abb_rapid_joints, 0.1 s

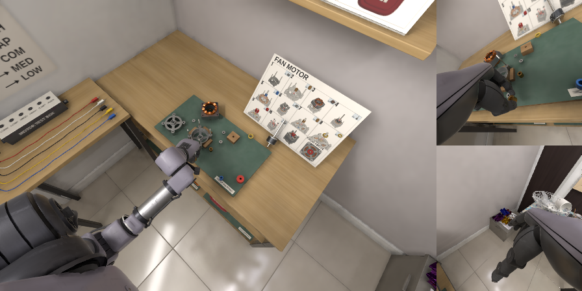R joints -3 7 135 -21 -100 67, 403 -362 246, 31 13 -94, 38 -92 0, 96, tips 15 -12 123, 26 105 124, 5 106 125, -16 106 122, -40 102 103. L joints -17 8 114 -11 -64 30, 383 344 61, 1 1 -100, -92 -40 -1, 2, tips 14 -34 125, 21 -58 126, 5 -43 69, -11 -40 61, -27 -38 55. Torso joints 480. Base. Head 43 63. Camera 206 43 833, 33 31 -89, 68 -73 0
T_ROB_R: MoveAbsJ [-2.9,7.0,134.6,-21.3,-100.2,66.6], vmax, fine, tool0;
T_ROB_R: g_MoveTo 96.0;
T_ROB_R: Set_thumb [15.0,-12.0,123.1];
T_ROB_R: Set_index [25.9,105.4,124.4];
T_ROB_R: Set_middle [5.0,106.2,125.3];
T_ROB_R: Set_ring [-16.1,106.2,121.7];
T_ROB_R: Set_little [-39.7,102.0,103.2];
T_ROB_L: MoveAbsJ [-17.0,7.7,114.3,-10.5,-63.9,29.8], vmax, fine, tool0;
T_ROB_L: g_MoveTo 2.2;
T_ROB_L: Set_thumb [14.4,-33.8,124.7];
T_ROB_L: Set_index [21.4,-58.3,125.6];
T_ROB_L: Set_middle [5.0,-43.5,68.9];
T_ROB_L: Set_ring [-11.4,-40.3,60.7];
T_ROB_L: Set_little [-27.2,-38.0,55.2];
Set_torso [480.4];
Set_base [0.0,0.0,0.0];
Set_head [43.2,63.1];

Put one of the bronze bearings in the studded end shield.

T_ROB_L: MoveAbsJ [-17.0,7.8,115.2,-10.2,-65.0,29.6], vmax, fine, tool0;
T_ROB_L: g_MoveTo 0.2;
T_ROB_L: Set_thumb [15.8,-40.9,123.1];
T_ROB_L: Set_index [21.5,-51.0,123.2];
T_ROB_L: Set_middle [5.0,-43.5,66.2];
T_ROB_L: Set_ring [-11.4,-40.8,59.6];
T_ROB_L: Set_little [-27.1,-38.6,53.6];
